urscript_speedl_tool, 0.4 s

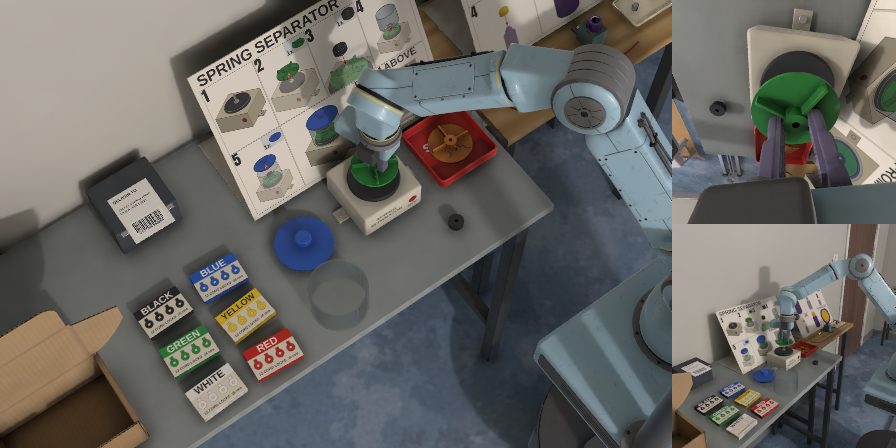R 7 1609 932, -1 100 -1, -80 0 59, 21. Camera 2521, -4 89 45, 100 4 0

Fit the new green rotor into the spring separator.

speedl(in_tool([-0.004, 0.006, 0.008, 0.00, 0.00, 0.00]), a=5)
rq_move(255)
